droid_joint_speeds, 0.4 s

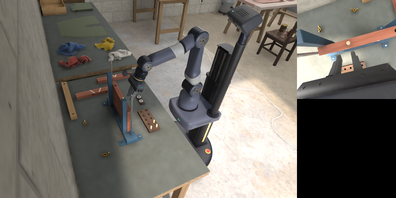R joints -2 13 89 -1 57 1, 518 14 1007, 36 0 -93, 3 -100 1, 28. Torso joints 400. Base. Camera 841 846 1789, -35 -66 -67, -91 41 7

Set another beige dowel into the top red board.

[-0.20, -0.17, 0.85, -0.01, -0.66, 0.02, 0.74, 0.000, 0.000, 0.000, 0.000]
